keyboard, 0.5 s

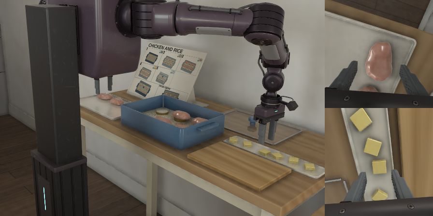R 374 498 1193, 0 100 0, -78 0 -63, 44. L -283 511 1810, 0 100 0, 58 0 81, 76. Base. Camera 560, 1 31 95, 100 -2 0

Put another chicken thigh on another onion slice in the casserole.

L> f21 w1 e1 x26
